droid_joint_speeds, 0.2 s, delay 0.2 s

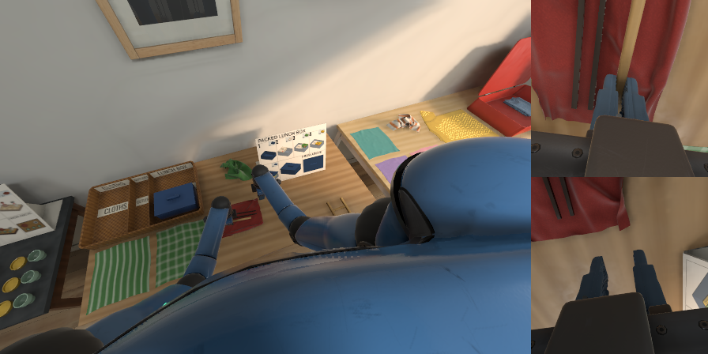R joints -9 12 72 0 -84 -75, 502 -149 841, 0 1 -100, 99 -10 0, 30. L joints -25 7 74 0 -80 -73, 428 50 809, 0 0 -100, -99 15 0, 9. Torso joints 815. Base. Camera 95 -24 1726, 49 -18 -85, -35 -94 0

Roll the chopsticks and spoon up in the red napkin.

[0.00, -0.01, 0.01, 0.00, 0.00, 0.00, 0.65, -0.12, 0.32, -0.49, -0.02, 0.14, 0.09, 0.92, 0.000, 0.000, 0.000, 0.00]
